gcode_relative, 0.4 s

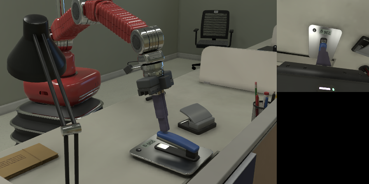R 719 -448 95, 24 -6 -97, 25 97 0, 0. Camera 977 -1303 502, -35 88 -31, 93 37 -1

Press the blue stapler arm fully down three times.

G91 G1 X-2.0 Y0.2 Z-28.5
